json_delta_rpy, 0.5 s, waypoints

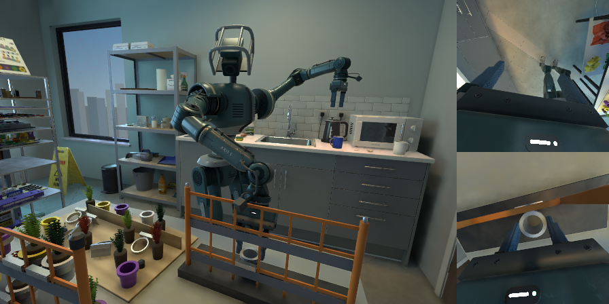R 551 -455 98, 9 -25 -96, -93 -36 0, 53. L 419 405 485, 0 0 -100, 0 -100 0, 110. Base. Camera 870 -874 482, -68 70 -22, 71 70 3

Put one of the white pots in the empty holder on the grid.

{"right": {"position": {"x": 0.0, "y": -0.4, "z": -4.4}, "grip": 0.59}, "left": {"position": {"x": -0.1, "y": 0.2, "z": 0.3}}}
